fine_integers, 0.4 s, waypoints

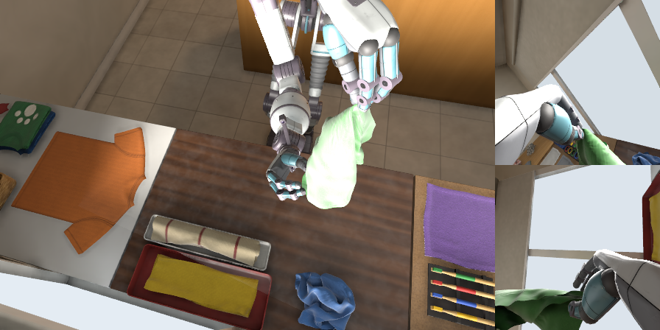R 779 126 1099, 45 65 61, 83 -56 -1, 28, tips 22 33 153, 30 82 154, 6 80 154. L 766 181 1421, 30 30 -91, -64 -65 -42, 0, tips 20 -50 154, 25 -68 156, 5 -61 154. Base. Camera 1101 118 1812, -42 -17 -89, -26 96 -7
77874,12585,109880,-9747,-5072,-19838,2780,2184,3301,15300,2990,8240,15425,592,8003,15440,76561,18075,142121,-25279,10336,-2296,0,2038,-5045,15405,2479,-6845,15557,484,-6068,15427,0,0,0

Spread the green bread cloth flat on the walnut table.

77869,12584,109886,-9747,-5070,-19838,1623,2129,3836,15303,2988,7588,15427,593,7185,15443,76508,18094,142085,-25255,10367,-2352,0,2546,-8305,13999,2901,-4473,14578,642,-5199,14934,21,37,5
